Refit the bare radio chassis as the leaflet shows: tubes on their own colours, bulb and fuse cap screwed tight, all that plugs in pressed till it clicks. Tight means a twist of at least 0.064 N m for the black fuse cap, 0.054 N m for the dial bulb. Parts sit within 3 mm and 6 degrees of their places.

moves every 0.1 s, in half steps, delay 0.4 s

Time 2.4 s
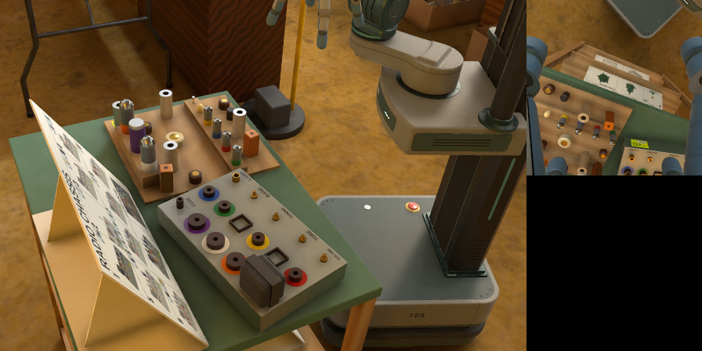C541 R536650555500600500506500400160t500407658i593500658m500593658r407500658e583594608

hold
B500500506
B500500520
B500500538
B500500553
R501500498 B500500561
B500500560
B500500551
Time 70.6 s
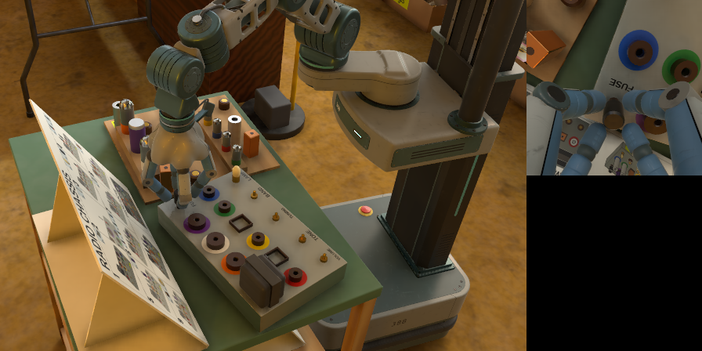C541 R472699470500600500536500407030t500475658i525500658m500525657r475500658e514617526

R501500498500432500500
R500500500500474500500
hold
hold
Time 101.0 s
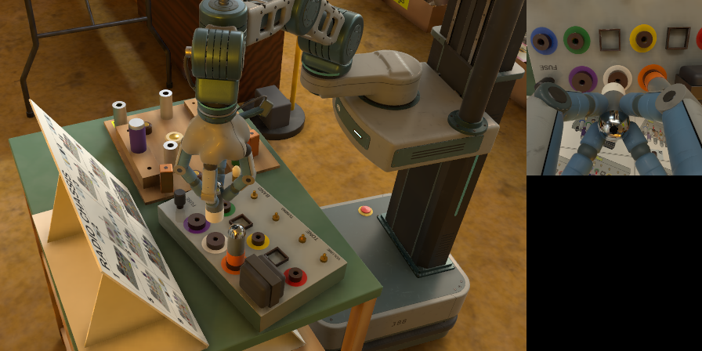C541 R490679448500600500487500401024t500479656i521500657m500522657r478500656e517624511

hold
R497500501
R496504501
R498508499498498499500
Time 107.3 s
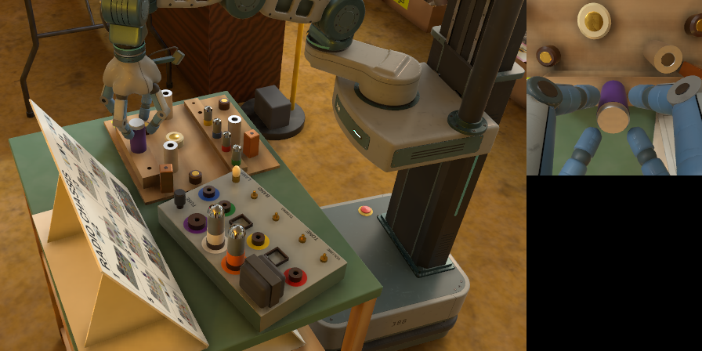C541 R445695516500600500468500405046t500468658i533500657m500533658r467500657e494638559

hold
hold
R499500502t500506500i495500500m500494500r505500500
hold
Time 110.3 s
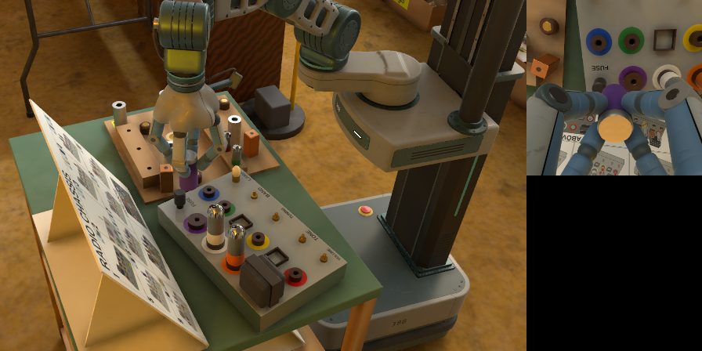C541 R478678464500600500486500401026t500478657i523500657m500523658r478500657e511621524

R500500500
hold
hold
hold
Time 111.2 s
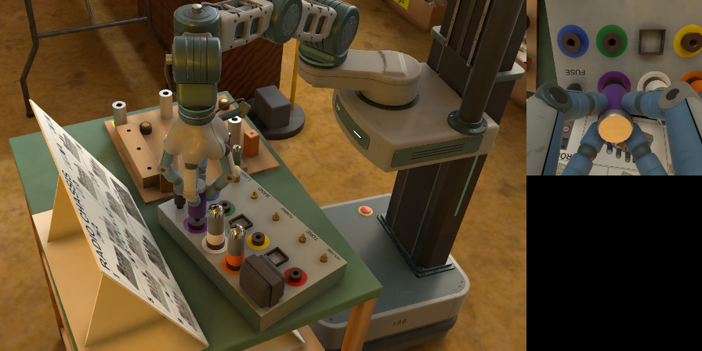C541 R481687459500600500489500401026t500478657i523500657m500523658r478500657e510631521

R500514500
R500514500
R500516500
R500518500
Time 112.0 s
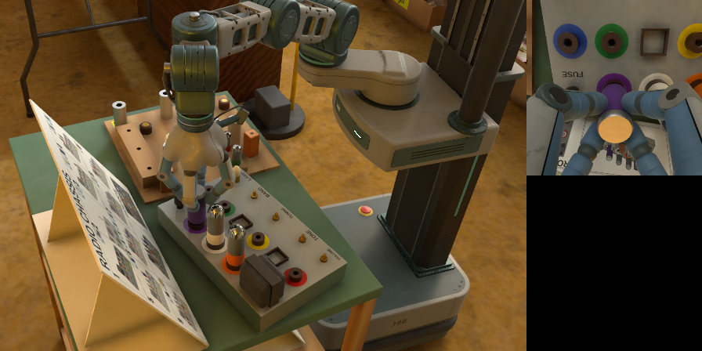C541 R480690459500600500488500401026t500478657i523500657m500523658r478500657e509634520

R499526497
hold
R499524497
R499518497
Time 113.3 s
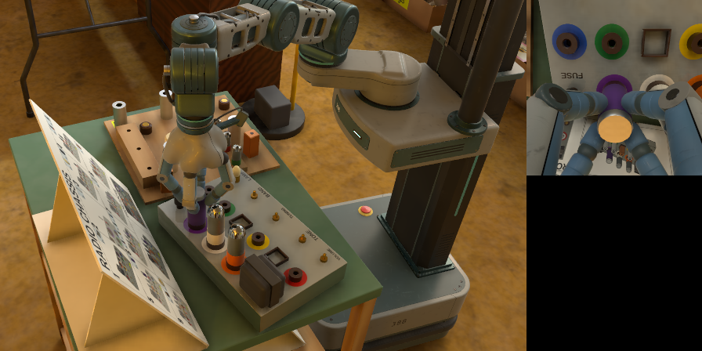C541 R480692459500600500489500401026t500478657i523500657m500523657r478500657e509635521

R500496500t500496500i504500500m500504500r496500500
R500478500t500493500i506500500m500506500r494500500
R499458502i506500500
R501434509500502500500i502500500m500503499
R505420523500504500500
R511422550500508500500
R514438577500514500500t500501499
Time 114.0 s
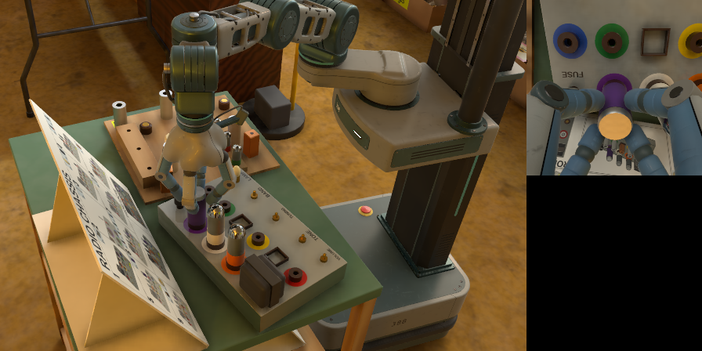C541 R480690459500600500489500401036t500473658i528500657m500528658r473500657e509633521

R513460599500518500500
R517478607501520498500
R518494610503520499500
R520500610503522499500
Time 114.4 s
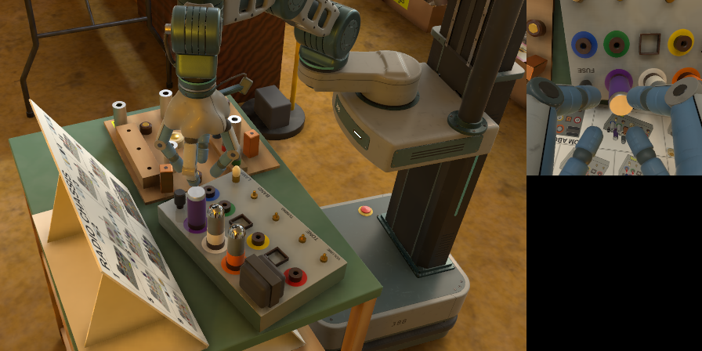C541 R481675463500600499486499401043t500469658i530500657m500531657r470500657e513618525

R519506612501522498500
R520508610499522497500
R519522606501520496500
R517538599501518496500
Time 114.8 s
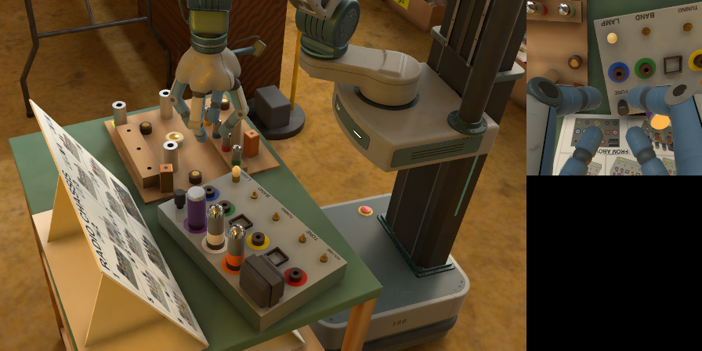C541 R484668485499600499472499404042t500470657i530500657m500531657r470500657e517613545

R515564585501516496500
R512582570501512498500
R508592545
R506590525
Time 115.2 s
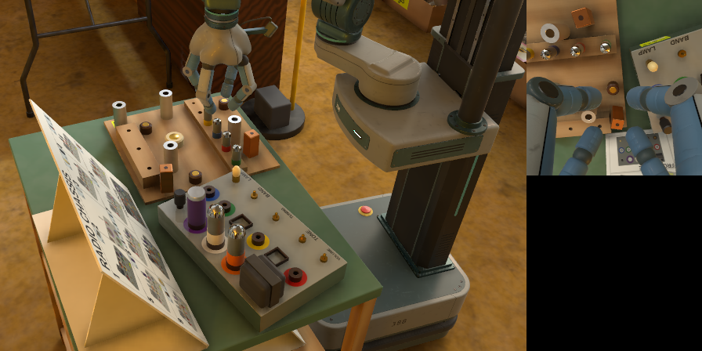C541 R488670508499600499457499410042t500470657i530500657m500531657r470500657e524615565

R504574512
R502554507
R499528502
R500510500
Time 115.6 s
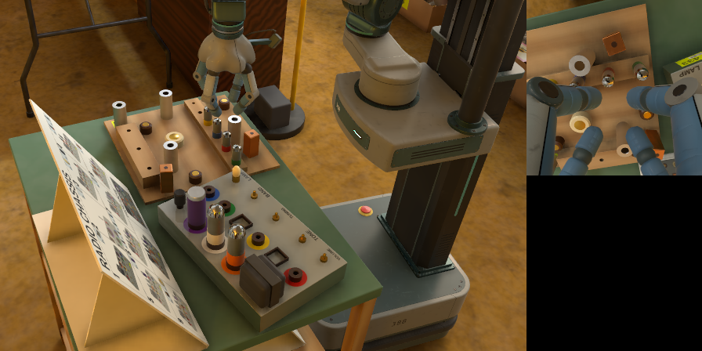C541 R491685522500600499450499414042t500470657i530500657m500531657r470500657e531629573

hold
hold
Rt500489500i496500500m500507500r504500500
Rt500482503m500511502
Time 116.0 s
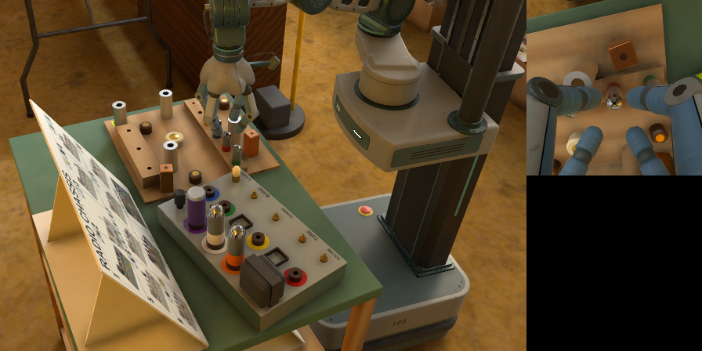C541 R491697524500600500450500413042t500470657i530500657m500531657r470500657e531641573

Rt500481503m500511502
Rt500481502m500511502
Rt500484500m500511501
Rt500485499m500511501
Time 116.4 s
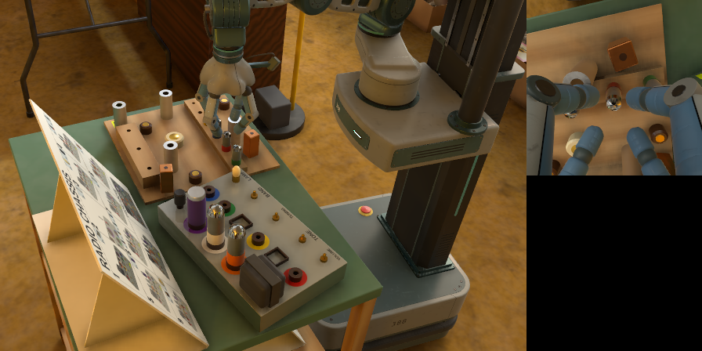C541 R491697524500600500450500413052t500464657i528500657m500534657r471500657e531641573

Rt500487498m500511501
Rt500490498m500511500
Rm500510500
Rm500509499
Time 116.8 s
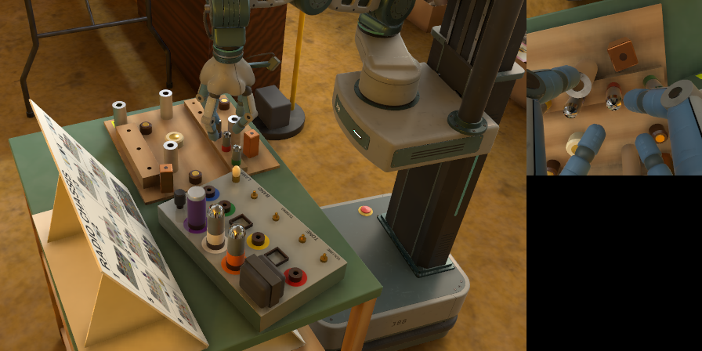C541 R491697524500600500450500414089t500440660i526500657m500548659r473500657e531641573

Rm500509499
Rm500508499
R500502500500502500500m500508499
R500510500500506500500m500506499
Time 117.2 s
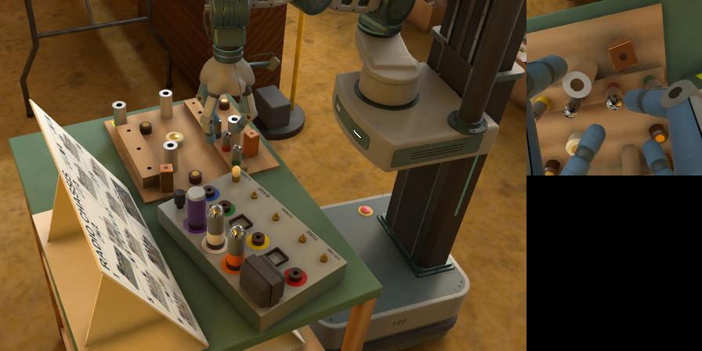C541 R491697524500600500450500414113t500428658i526500657m500560660r474500657e531641573

R502518501502510501500m500504499
R502522501502514501500
R502522501500514500500
R500520500500510500500
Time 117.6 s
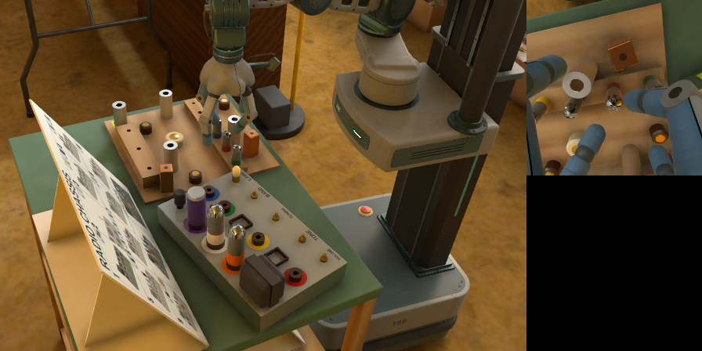C541 R491698524500600500449500414123t500428658i526500657m500570659r474500657e531641573

R500518500
R501516498
R500514500
R499512502
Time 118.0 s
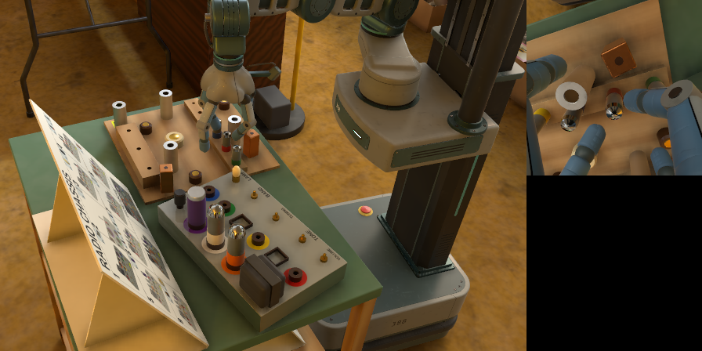C541 R491702524500600500441500419126t500428658i526500657m500573658r474500657e532645573

R500508500
R500504500
hold
hold
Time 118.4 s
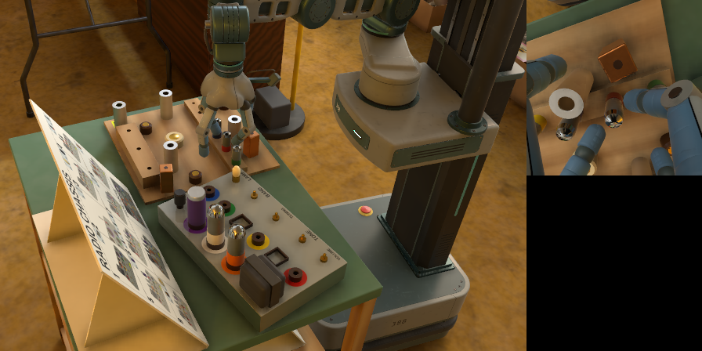C541 R492705524500600500441500420126t500428658i526500657m500573658r474500657e532649572

hold
Ri496500501r504500501
hold
Ri495500500r505500501
Ri493500499r506500499
Ri492500498r507500498
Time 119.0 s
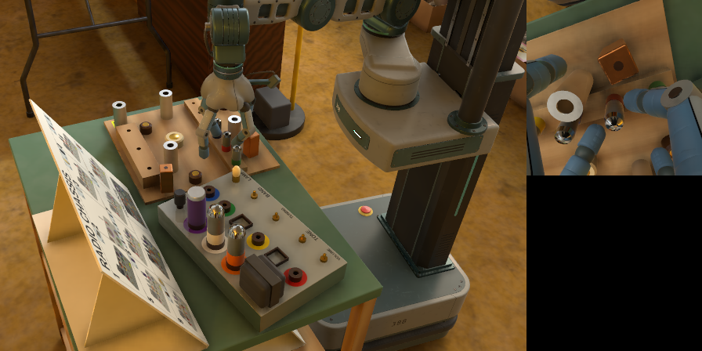C541 R492706524500600500441500420126t500428658i526500657m500573658r474500657e532650573

Ri492500498r508500498
Ri492500497r507500498
Ri491500497r508500498
Rr507500497
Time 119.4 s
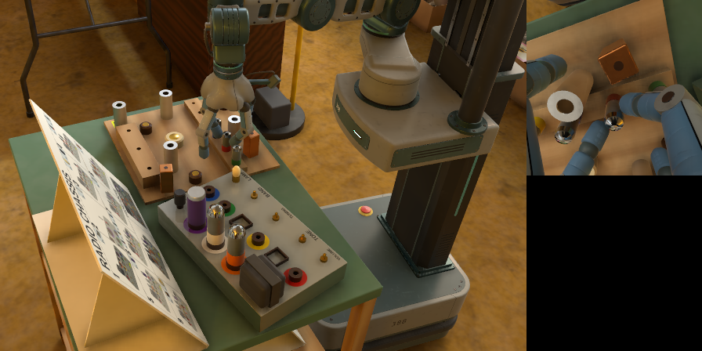C541 R491706524500600500441500420126t500428658i519500657m500573658r480500658e532650573

hold
Ri492500496
hold
R500498500t500505500i499500500m500496500r501500500
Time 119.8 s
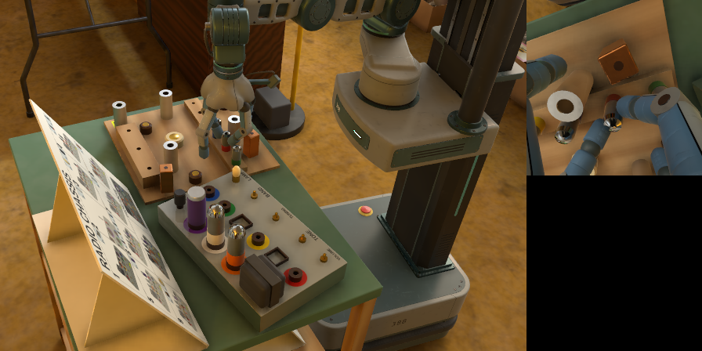C541 R491706524500600500441500420126t500428658i517500657m500573658r482500658e532650573

R500478500
R500456500t500505500m500496500
R501442498497500501500t500505500i499500499m500496500
R503438492498498499500t500505500m500496500
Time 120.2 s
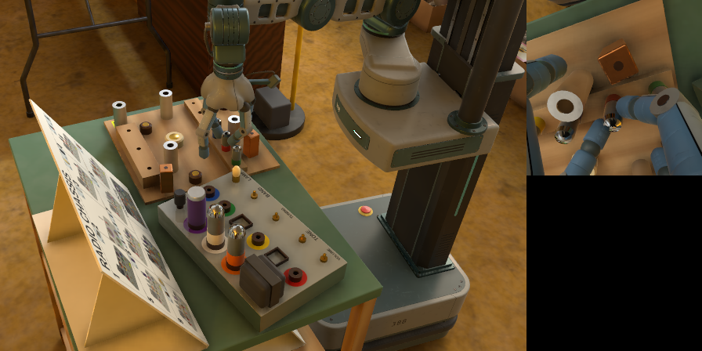C541 R492706524500600500441500420126t500428658i516500657m500573658r482500658e532650573

R508440484500496500500t500505500m500496500
R508446475500494500500t500505500m500496500
R512456466500494500500t500505500m500496500
R514464458500494500500t500505500m500496500
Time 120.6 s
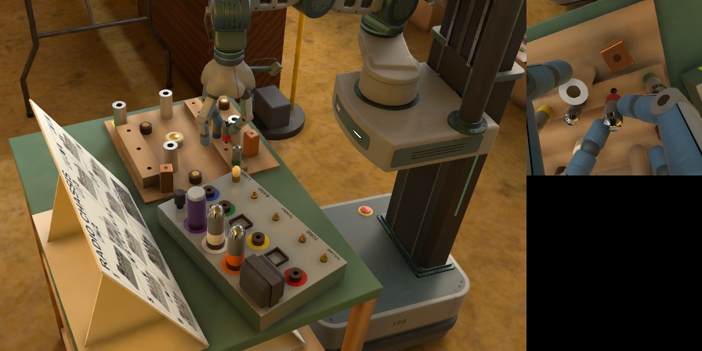C541 R492697524500600499441499420114t500435658i518500658m500568658r481500658e533643573

R517474451500494500500t500505500m500496500
R520480448500494500500t500505500m500495500
R521486446500492500500t500505500
R519490445500492500500t500505500m500495500
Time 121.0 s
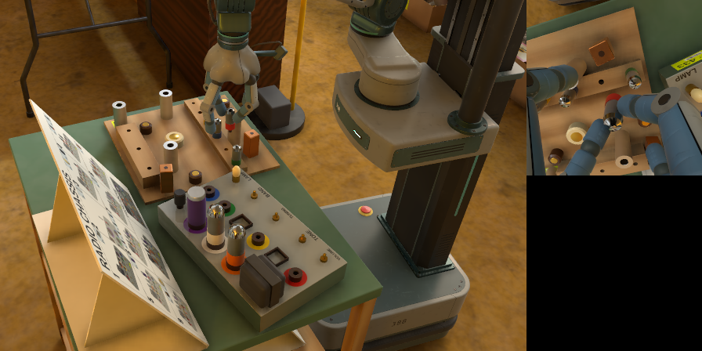C541 R494686518500600499444499417103t500441658i518500658m500563658r481500658e532631571

R519494445500492500500t500505500m500495500
R519498445500492500500t500505500m500495500
R519500445499492502500t500505500m500495500
R519500445499492502500t500505500m500495500
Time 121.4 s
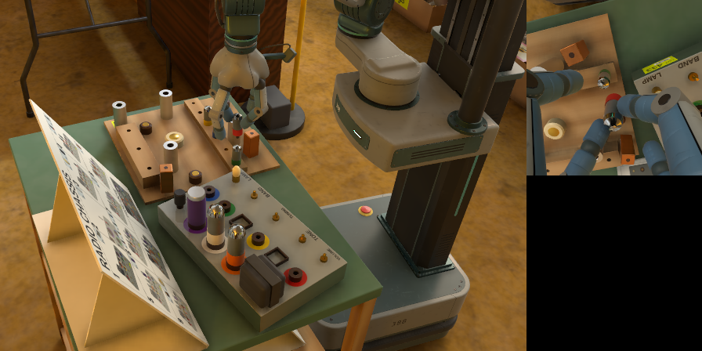C541 R498682507500600500448500414092t500447658i518500658m500558658r481500658e531626565

R519500445500492500500t500505500m500495500
R519500443500492500500t500505500m500495500
R519500443499492502500t500505500m500494500
R521498446499492502500t500505500m500494500
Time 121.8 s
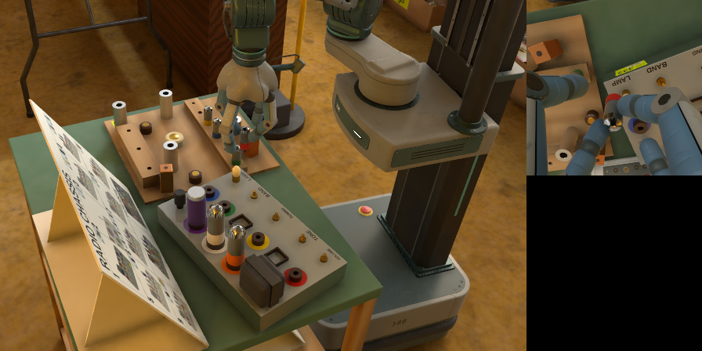C541 R502682495500600500453500412080t500454658i518500658m500553658r481500658e529626558

R519498445498490499500t500505500m500494500
R519500445498490499500t500505500m500494500
R519500445500492500500t500505500m500494500
R521498446499492502500t500505500m500494500
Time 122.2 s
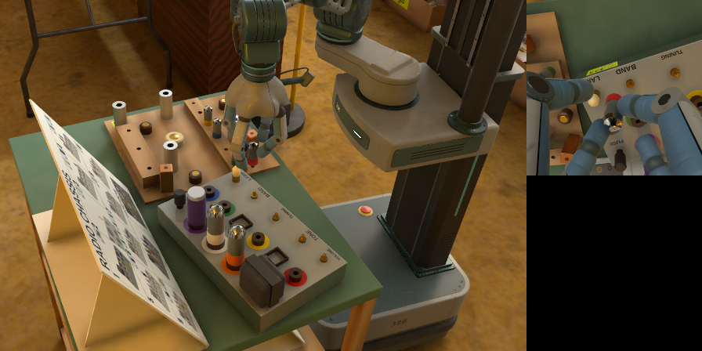C541 R506682484500600500458500409067t500460658i518500658m500547658r481500658e528626549

R519498443499492502500t500505500m500494500
R519500445499490502500t500505500m500494500
R519500443500490500500t500505500m500494500
R520500446498492499500t500505500m500494500
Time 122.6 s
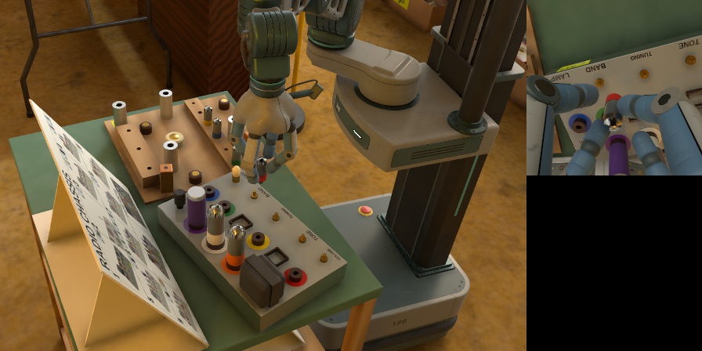C541 R510682472500600500464500407054t500467658i518500658m500539658r481500658e527625539

R521498446498492499500t500505500m500494500
R519498445499492502500t500505500m500494500
R519500443499492502500t500505500m500494500
R519502445499492502500t500506500m500494500
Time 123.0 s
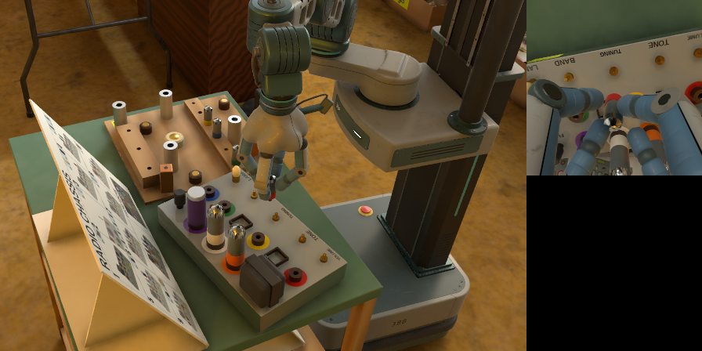C541 R514682460500600500471500404040t500473658i518500658m500532658r481500658e527626529

R519502445500492500500t500506500m500494500
R519506445498494499500t500506500m500494500
R519510445497494501500t500500499m500494499
R517512451499494502500m500494499
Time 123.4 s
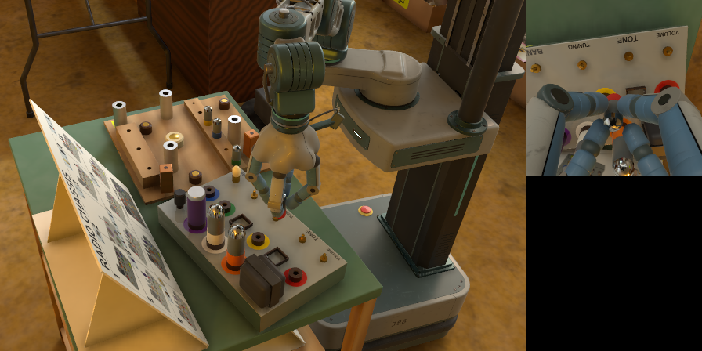C541 R518682448500600500477500403027t500480658i518500658m500525658r481500658e528626519

R515516455499494502500t500506498i494500498m500495498r507500497
R513522460500494500500t500513495i484500492m500485492r517500491
R509524473498494499500t500518491i475500485m500476485r526500485
R506526481497494501500t500514493i480500489m500480489r521500489
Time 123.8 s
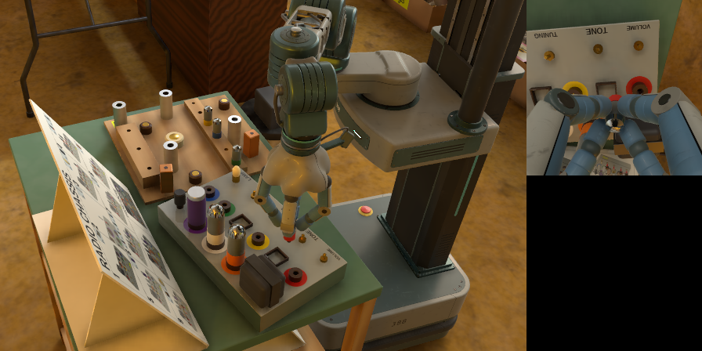C541 R522684437500600500482500402017t500483658i518500658m500519658r482500658e530627508

R503522491499494502500m500481489r519500489
R501518496500496500500
R501510498
hold
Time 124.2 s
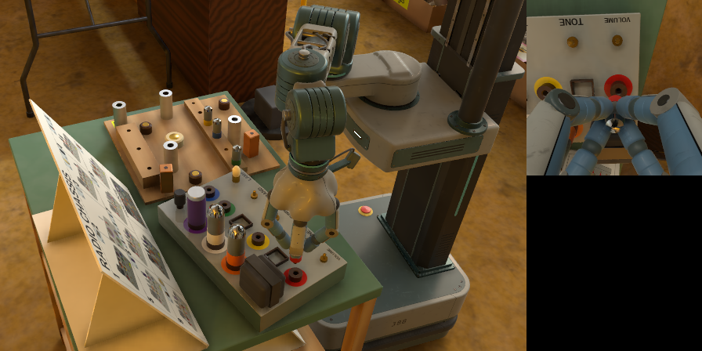C541 R525689430500600500486500401013t500485657i516500657m500517657r484500657e532631500

hold
R502502501
R503504503
R503508503
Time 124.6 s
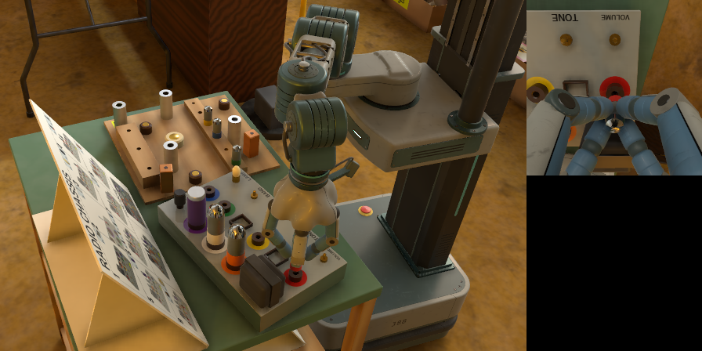C541 R525692429500600500488500401013t500485657i516500657m500517657r484500657e532636498

R501512503
R500516500
R498516499
R500512500i481501490m500482490r519501490
R500510500i481501490r519501490
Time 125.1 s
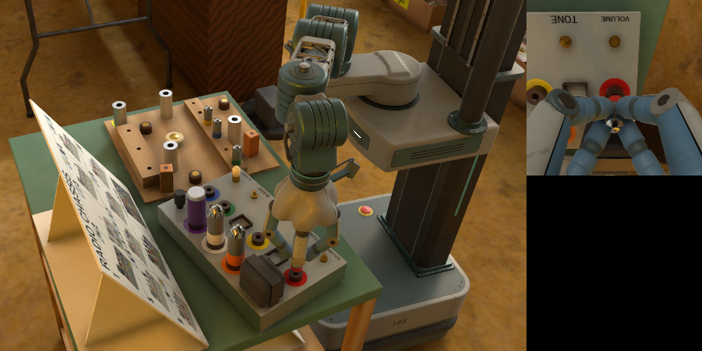C541 R525693429500600500488500401013t500485657i516500657m500517657r484500657e532637499

R500512500i481501489r519501490
R500518500t500515492i478501488m500479488r521501488
R500522500t500517490i476501485m500477486r524501486
R500526500t500519489i474502483m500474484r526502484
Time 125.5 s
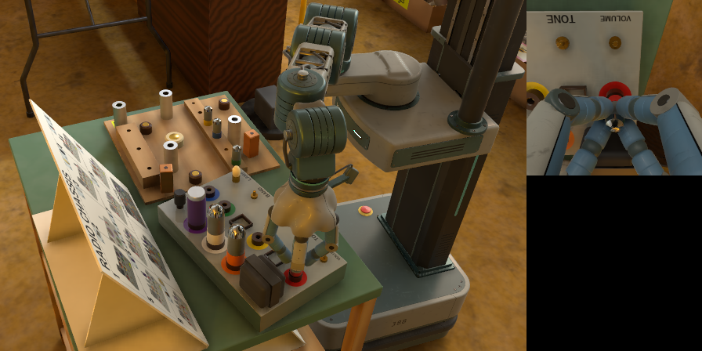C541 R525696429500600500488500401013t500485657i516500657m500517657r484500657e532640499

R498526499t500518490i474500484r526500484
R498526499m500475485
hold
hold
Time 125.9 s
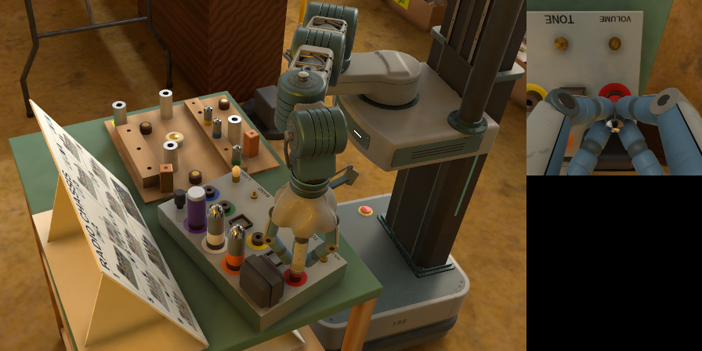C541 R525697429500600499488499401013t500485657i516500657m500517657r484500657e532641499

R498518499
R498510499
R498502499
R498496499
R498494499
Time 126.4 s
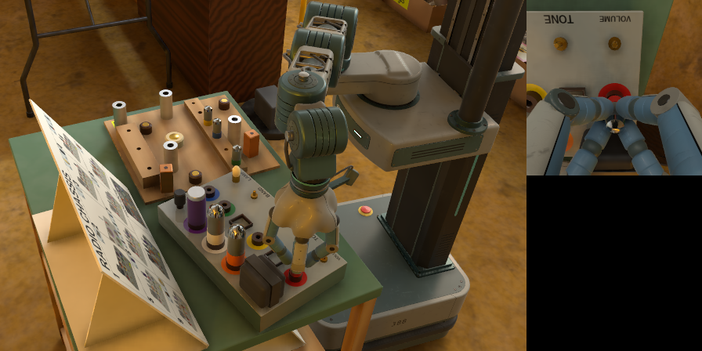C541 R525697429499600499488499401013t500486657i516500657m500517657r484500657e532642499

Rt500516491i477500486m500478487r523500486
Rt500517491i475500485m500476486r525500485
Rt500518490i474500484m500475485r526500484
Rt500514493i480500489m500480489r520500489
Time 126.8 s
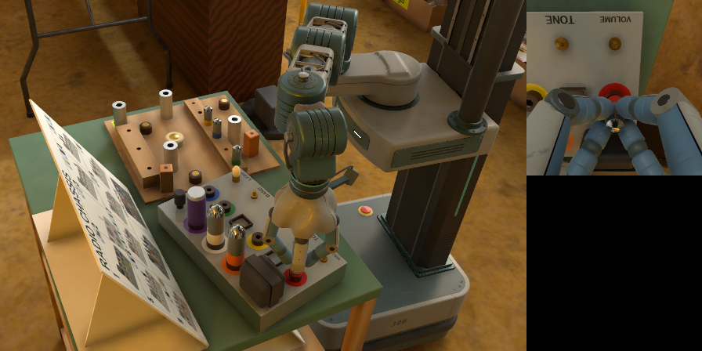C541 R525696429500600500488500401013t500485657i516500657m500517657r484500657e532640499

Rt500505498i493500497m500493497r507500497
Rt500499500i501500500m500501500r499500500
Rt500497500i503500500m500503500r497500500
R498494499t500495499i505500499m500505499r495500499
R499478504t500490499i508500499m500509499r492500499
R499460510t500492500m500505500r493500500
R492440525i504500500
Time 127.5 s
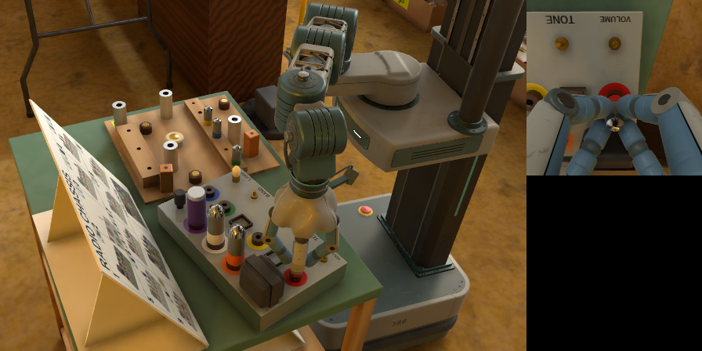C541 R525696429500600500488500401017t500483658i518500658m500519658r482500658e532640499

R483432545t500499501
R472440571500502500500
R465458590500504500500
R462478601
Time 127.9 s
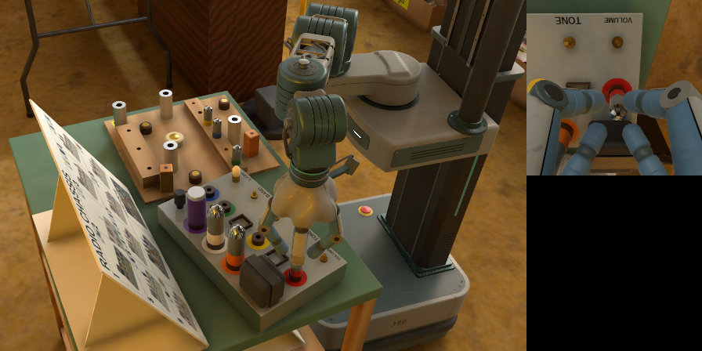C541 R525690430500600500488500401033t500474657i526500657m500526657r475500657e532635500

R461492603503504499500
R463500604503506499500
R461502603501506498500e483492587
R460500605501506498500
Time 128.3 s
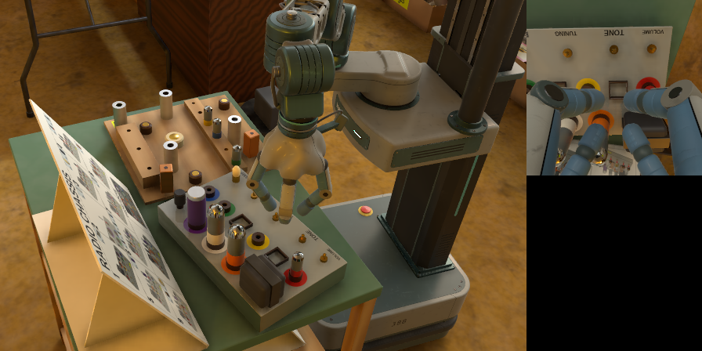C541 R519679446499600499487499401033t500474658i526500657m500526657r474500657e529624513

R460502605503506499500
R462502605503508499500
R460502605501508498500
R458502604501506498500
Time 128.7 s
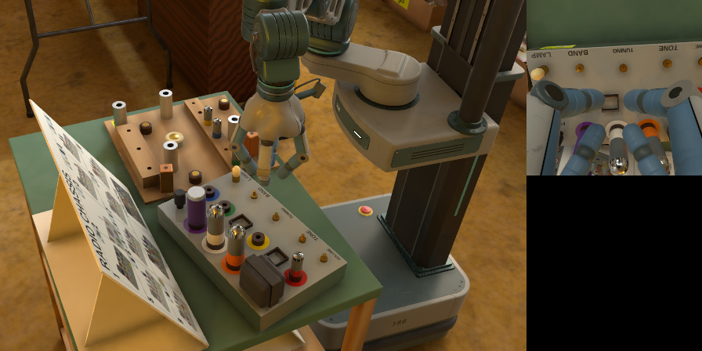C541 R510678467499600499483499401033t500474658i526500657m500526657r474500657e526623532

R460502605503506499500
R460502605503506499500
R460502605501506498500
R461502603501506498500
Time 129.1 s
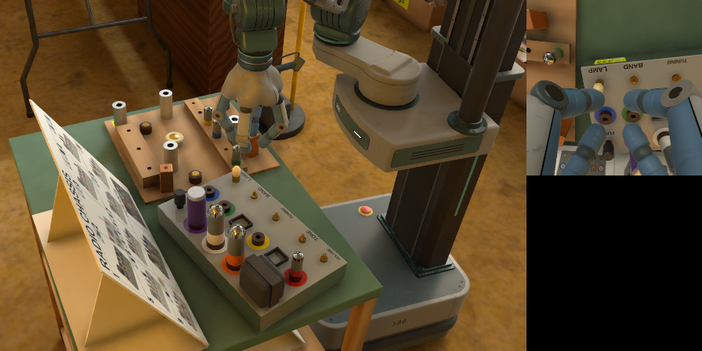C541 R502678489499600499478499402033t500474658i526500657m500526657r474500657e526623550

R461502603503506499500
R461504603503506499500
R461510603501506498500
R462524599
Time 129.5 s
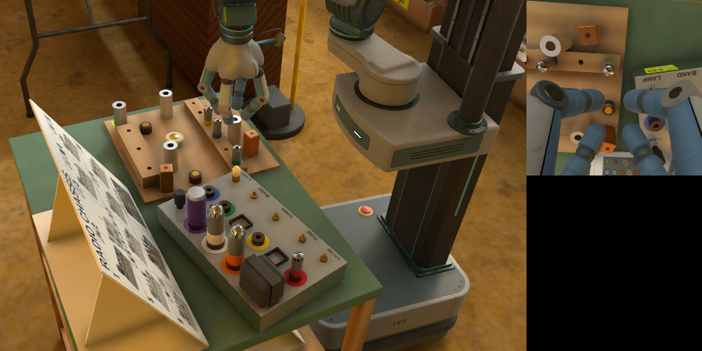C541 R494678511499600499474499404033t500474658i526500657m500526657r474500657e527623565

R465540592502504501500
R472560571e508562532
R481570549e512570521
R491564527e503564510
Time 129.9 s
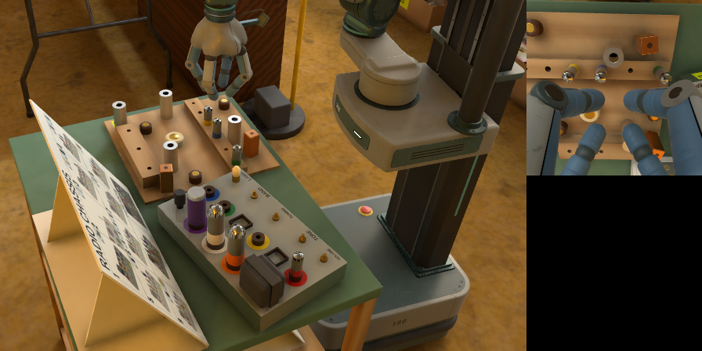C541 R485680533500600499470499405033t500474658i526500657m500526657r474500657e527623578

R494550511
R499528502
hold
hold
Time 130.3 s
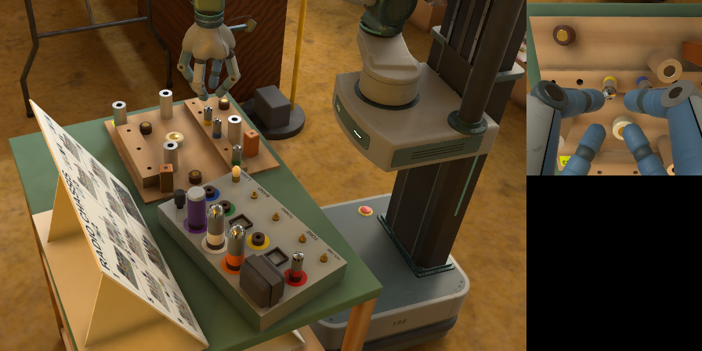C541 R480692547500600500468500405033t500474658i526500657m500526657r474500657e528634585

R498500499
R500502500
R500516500
R500530500498500499500
